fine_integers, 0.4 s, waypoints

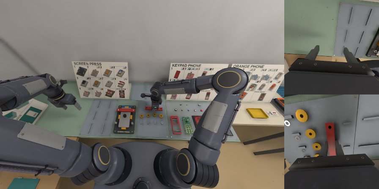R 423 -74 21, 0 0 -100, 100 -3 0, 23. L 336 455 141, -1 0 -100, 0 -100 0, 82. Base. Camera 48 4 665, 62 2 -79, 3 -100 0
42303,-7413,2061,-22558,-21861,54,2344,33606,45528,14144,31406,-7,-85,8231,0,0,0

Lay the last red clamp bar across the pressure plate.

42292,-7365,3196,-22556,-21862,53,0,33604,45526,14145,31399,-1,-88,8231,-1,1,2
